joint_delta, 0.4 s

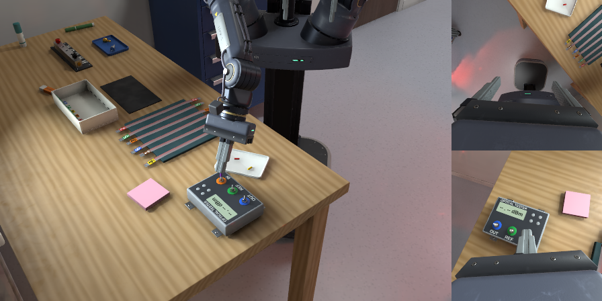R joints -15 73 -3 49 -49 42 57, 749 -81 882, 52 -15 -84, -28 -96 0, 0. L joints -35 14 -2 101 -17 77 38, 368 84 1111, 0 0 -100, 0 -100 0, 110. Torso joints 533. Camera 1536 107 1597, -75 -17 -63, -20 98 -3

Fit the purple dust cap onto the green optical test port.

R500500500500500500500515
